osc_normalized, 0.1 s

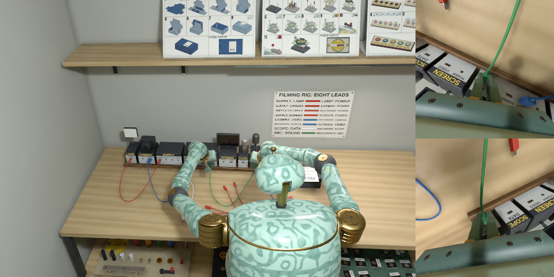R 723 14 61, 48 23 -84, 12 94 32, 10. L 752 246 68, 49 -31 -82, 11 95 -29, 10. Base. Camera -747 218 1262, 82 2 -57, 0 -100 -4

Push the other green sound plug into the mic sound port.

[0.000, 0.000, 0.000, 0.000, 0.000, 0.000, 1.00, 0.022, -0.002, 0.000, 0.000, 0.000, 0.000, 1.00, 0.000, 0.000, 0.000]
